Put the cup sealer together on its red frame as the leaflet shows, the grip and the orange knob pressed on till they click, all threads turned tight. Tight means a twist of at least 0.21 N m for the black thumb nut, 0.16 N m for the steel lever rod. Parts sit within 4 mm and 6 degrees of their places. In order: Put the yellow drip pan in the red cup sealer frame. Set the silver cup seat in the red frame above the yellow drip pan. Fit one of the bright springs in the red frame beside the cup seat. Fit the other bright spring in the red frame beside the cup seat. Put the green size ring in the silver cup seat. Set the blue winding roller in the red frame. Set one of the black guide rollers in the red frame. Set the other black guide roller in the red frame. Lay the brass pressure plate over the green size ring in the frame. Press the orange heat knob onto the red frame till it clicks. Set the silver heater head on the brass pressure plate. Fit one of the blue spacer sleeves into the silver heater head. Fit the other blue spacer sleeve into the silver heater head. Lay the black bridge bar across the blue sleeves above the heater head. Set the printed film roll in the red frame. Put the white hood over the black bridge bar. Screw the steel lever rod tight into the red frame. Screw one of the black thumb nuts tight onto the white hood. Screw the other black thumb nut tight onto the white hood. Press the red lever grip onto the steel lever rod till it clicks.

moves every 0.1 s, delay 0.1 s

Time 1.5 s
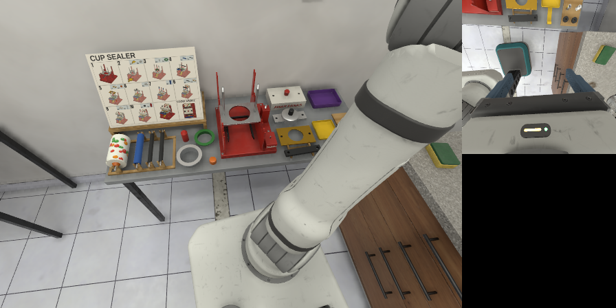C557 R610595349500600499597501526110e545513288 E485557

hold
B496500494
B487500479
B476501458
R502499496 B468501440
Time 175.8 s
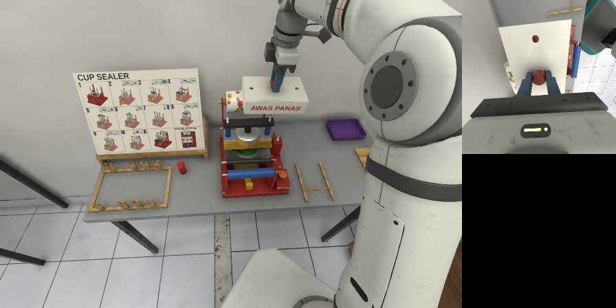C553 R531596380497600502505502400027e547527289 E536553

R463498480499498498500
R473504486
R484514493
R492524496
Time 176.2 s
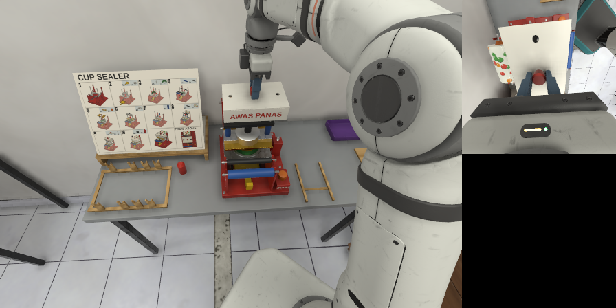C553 R517596373500600500507500400027e541524284 E536553

R497530498
R499530499
R500525500
R501519500
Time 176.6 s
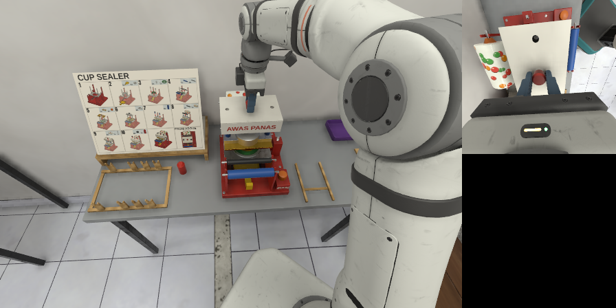C553 R516609372500600500507500400027e540525285 E536553

R501510500
hold
R500499500
hold
hold
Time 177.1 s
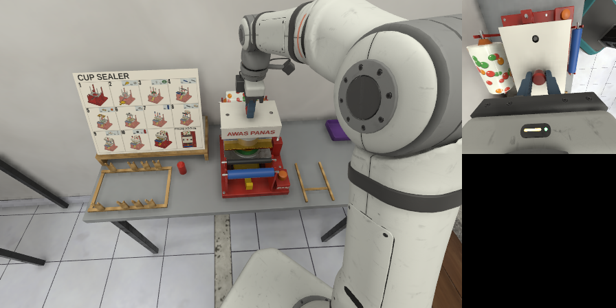C553 R516613372500600500507500400027e540526286 E536553

R500500500
R499502501
R499506501
R500510500
R501512500
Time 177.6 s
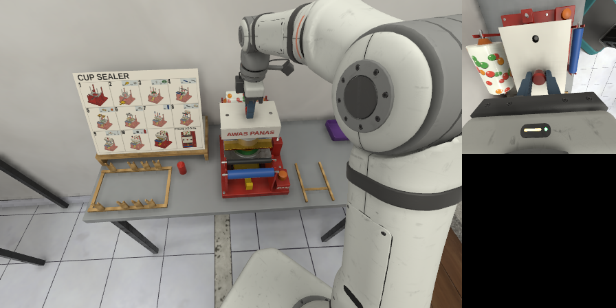C553 R516614373500600500507500400027e540526287 E536553

R500512500
R500512500
R500511500
R500506500
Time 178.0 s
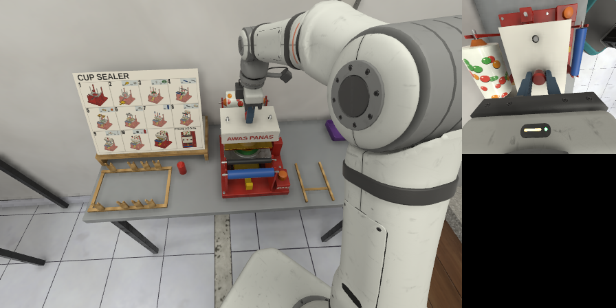C553 R516620373500600500507500400027e539527288 E536553

hold
R500501500
hold
R500499500
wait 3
R500500500500500500515
hold
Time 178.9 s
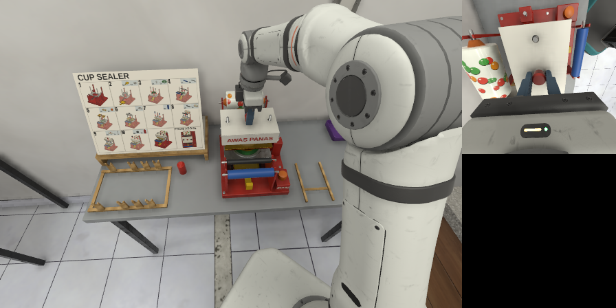C553 R516621373500600500507500400027e539528289 E536553

hold
hold
hold
hold
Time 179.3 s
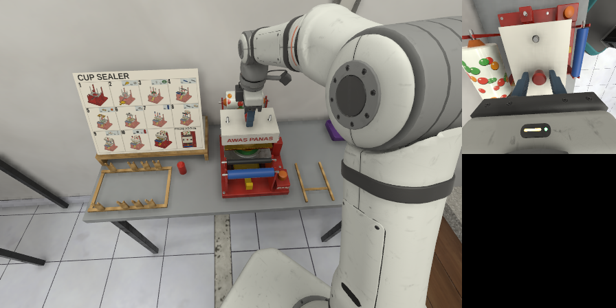C553 R516621373500600500507500400042e539528289 E536553

R500493500
R501485500
R504478500500499500500
R508476500500497500494
R517483501500492500500
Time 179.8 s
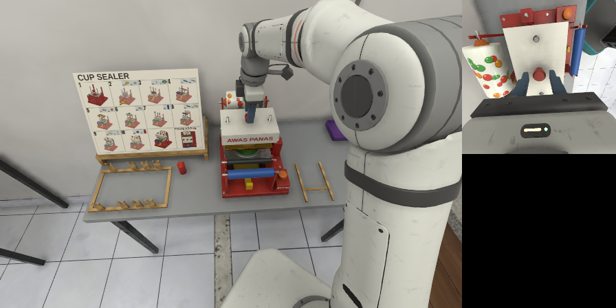C553 R516616373500600500508500400042e540527287 E536553

R528493502500488499500
R540501503500485499500
R547503504500482500500
R551504505500481500500
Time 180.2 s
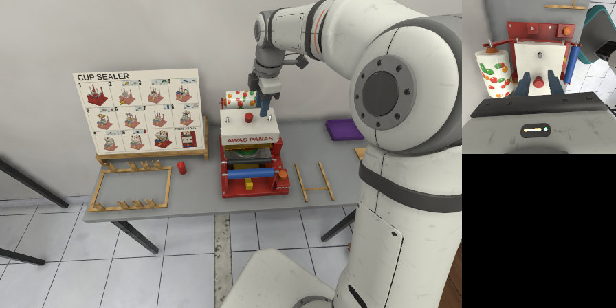C553 R527612374500600500523500403036e544525286 E536553

R552506505500481499500
R551508505500481499500
R551508505500481499500
R551507505500481500500
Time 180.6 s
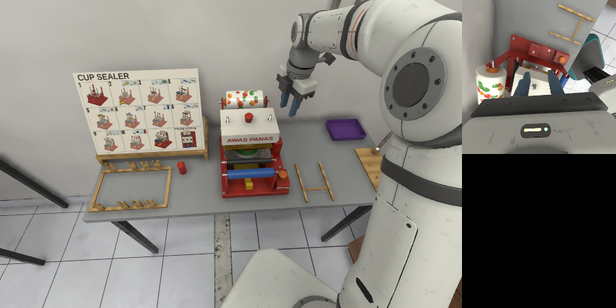C553 R546613376500600500546500411036e552526287 E536553

R551507505500481500500
R551507505500481499500
R551507505500481499500
R550507505500481499500
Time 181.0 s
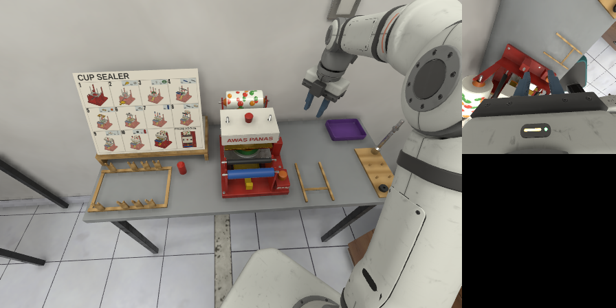C553 R570617378499600500570500429036e560528291 E536553

R550508505500480499500
R550507505501480499500
R550507505501481500500
R551507505500481500500
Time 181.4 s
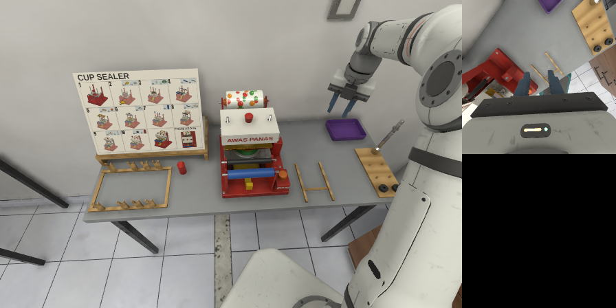C553 R591620380500600500588500452036e569532295 E536553

R551508505500481499500
R551508505500481499500
R550507504500481499500
R551507505500481499500
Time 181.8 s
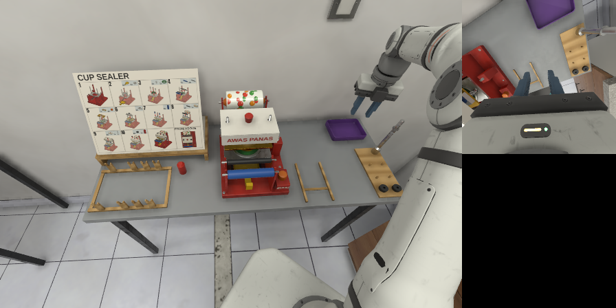C553 R612623383499600500597501477036e579538300 E536553

R551507505500481499500
R551507505500481500500
R550507505500481500500
R550507505501481499500
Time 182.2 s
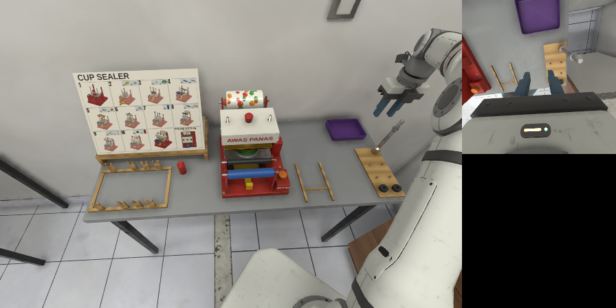C553 R630626385500600500600500501036e590548305 E536553

R547507505501482499500
R536505503500486499500
R524504502500491499500
R511501501
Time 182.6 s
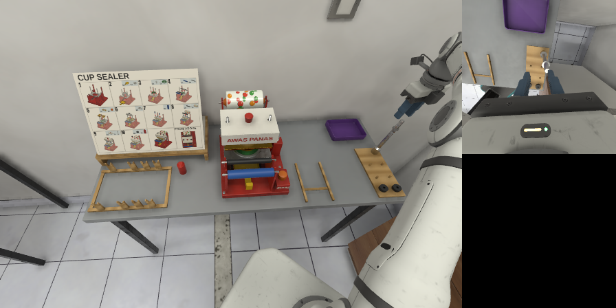C553 R652629387499600500596501529036e601562309 E536553

R504500500500499500500
hold
hold
R500505500
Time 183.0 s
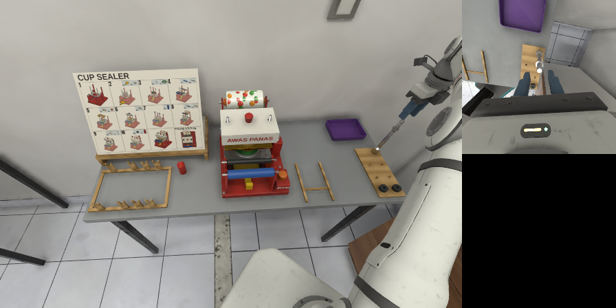C553 R655630387500600500595500533036e603566310 E536553

R500511500
R501520500
R501524500
R500523500
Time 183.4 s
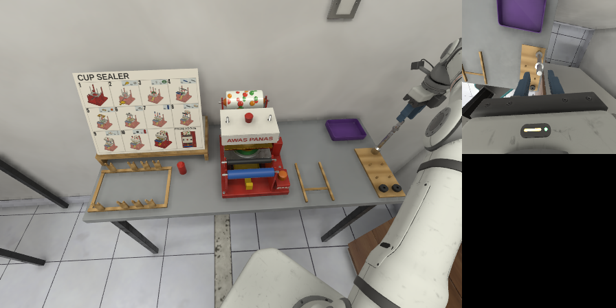C553 R655634387500600500595500532036e604567310 E536553

R500519500
R500513500
R500508500
R500503500
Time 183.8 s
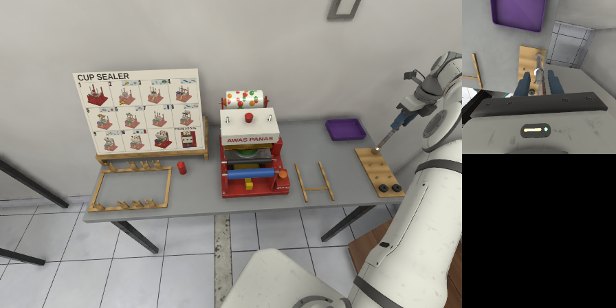C553 R655642387500600500595500532036e604568311 E536553

hold
hold
R500500500500500500464
hold
hold
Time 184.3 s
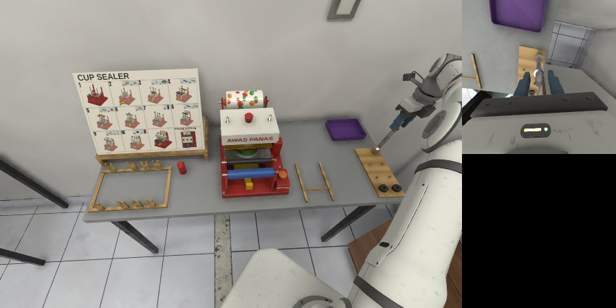C553 R655643387500600500595500532036e604569311 E536553

hold
hold
hold
hold
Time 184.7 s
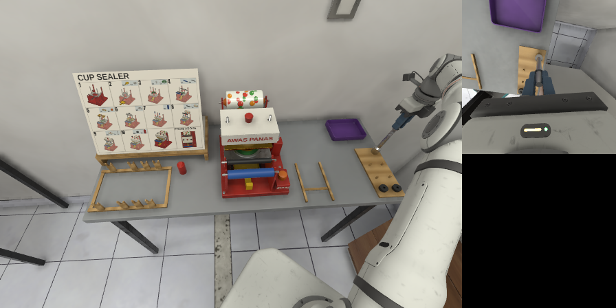C553 R655643387500600500595500532013e604569311 E536553

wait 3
R500491499
R499481499500499500500
R496470499501496500500
R492465500501492500500
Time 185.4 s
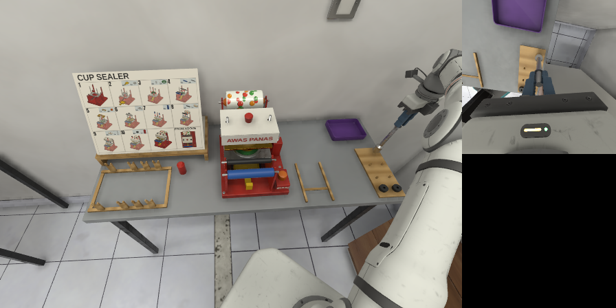C553 R655639387500600500594501533013e604568311 E536553

R486469500500487499500
R481478499500483499500
R478485499500481500500
R477487499500480500500
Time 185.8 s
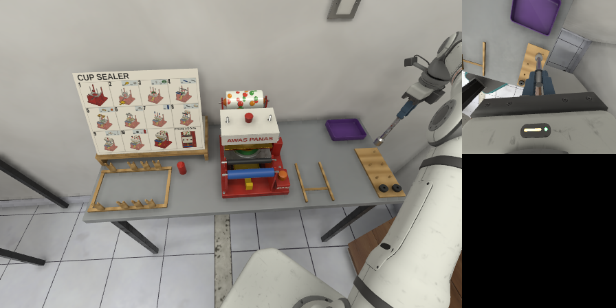C553 R650629387500600500587500549013e600561309 E536553

R474489500499480500500
R472488499500480500500
R471488499500480500500
R471489498500480500500
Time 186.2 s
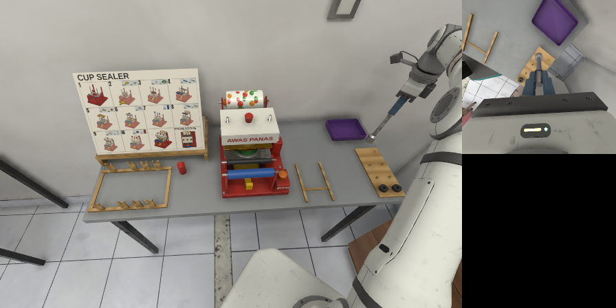C553 R638624387500600500567500574013e594553307 E536553

R471491499500480500500
R471491499500480500500
R471491499500480500500
R471492500500480500500
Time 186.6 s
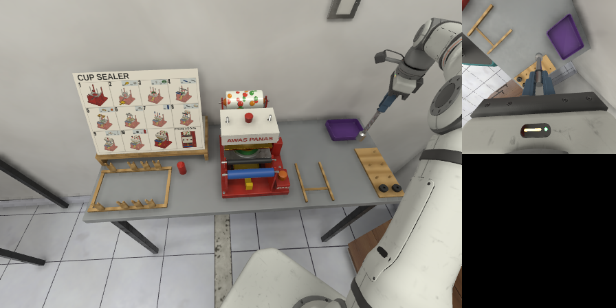C553 R626620386500600500543500590013e587546304 E536553

R471492499500480500500
R470492499500480500500
R470492499500480500500
R470492499500481500500
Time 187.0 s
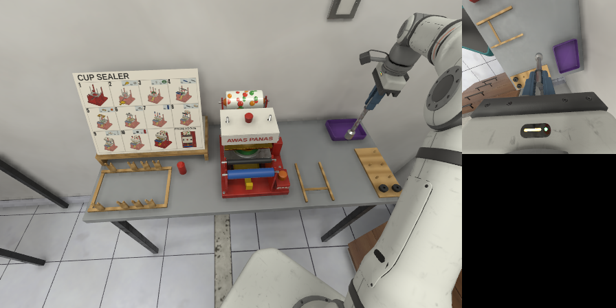C553 R615618386500600500519500598013e580541302 E536553

R470492499500481500500
R469492499500480499500
R469492499500480499500
R469492499500480500500
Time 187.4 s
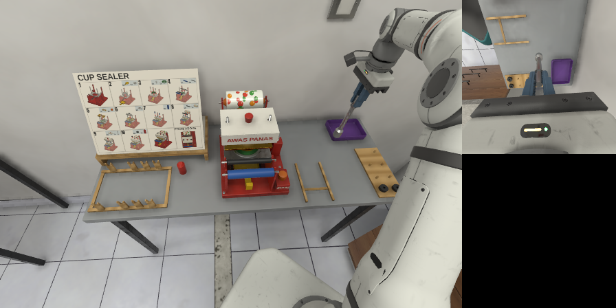C553 R601615386501600500486500599013e574537299 E536553

R469492499500480501500
R469492499500480500500
R470493499500480500500
R469493499501480500500
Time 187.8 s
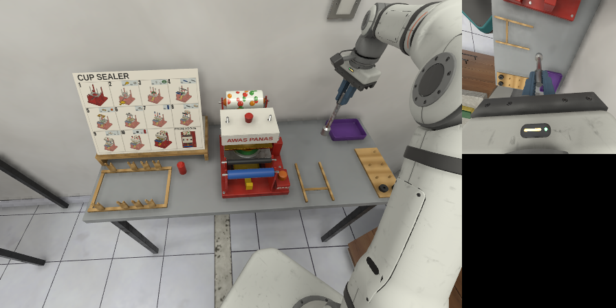C553 R588612385501600500458500591013e568533297 E536553

R470493499501480500500
R469493498500480500500
R469494498500480500500
R470495498500480500500
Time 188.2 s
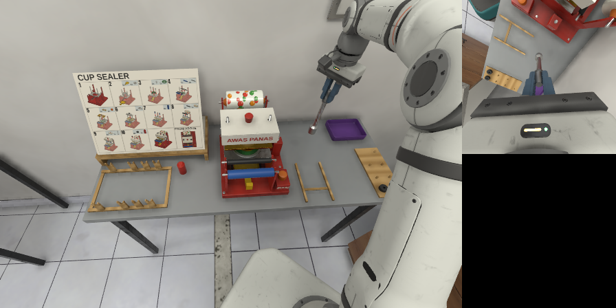C553 R577610385500600501437500577013e563531295 E536553

R470495498500480500500
R469495499500480500500
R469497498500480500500
R469498497500481500500
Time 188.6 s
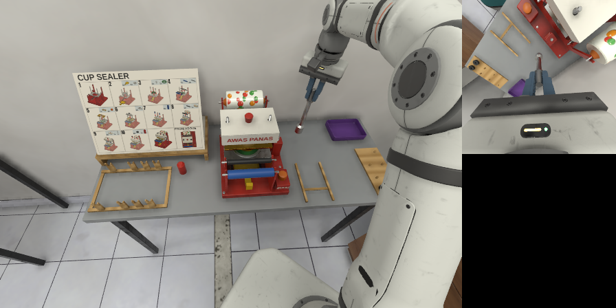C553 R563608384500600501415500553013e558529293 E536553

R470500496500480500500
R471502496500481500500
R475504496500483500500
R480504496499487500500
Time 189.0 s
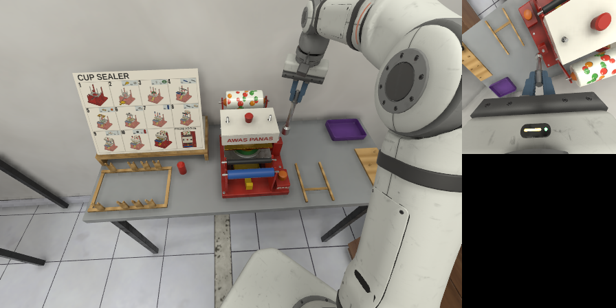C553 R551609383500600501404500527013e553528292 E536553

R489503497499492500500
hold
hold
hold
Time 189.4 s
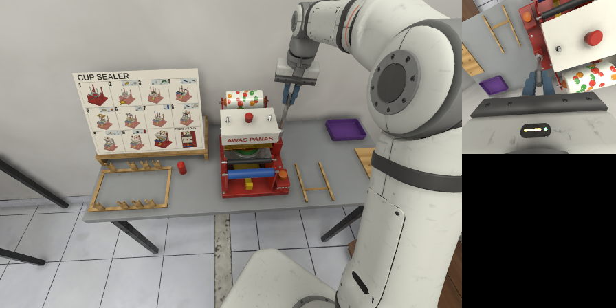C553 R547610382500600500401500517013e551528292 E536553

R500498500
R500499500
R500504500
R500510500
R500512500
